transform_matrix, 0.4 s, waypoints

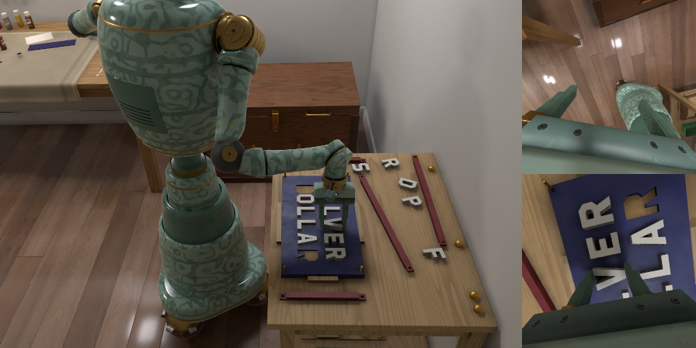R -38 -573 41, -22 -13 -97, -51 86 0, 53. L 349 383 73, 0 0 -100, 0 -100 0, 110. Base. Camera -925 -943 1055, 62 43 -65, 53 -84 -5
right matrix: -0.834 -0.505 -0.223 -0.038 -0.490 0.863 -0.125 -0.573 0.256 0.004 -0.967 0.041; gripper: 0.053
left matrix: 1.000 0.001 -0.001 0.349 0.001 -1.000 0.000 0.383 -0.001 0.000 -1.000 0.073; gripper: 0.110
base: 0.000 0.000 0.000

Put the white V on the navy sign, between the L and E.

right matrix: -0.833 -0.506 -0.223 -0.037 -0.490 0.863 -0.126 -0.573 0.256 0.004 -0.967 0.034; gripper: 0.043
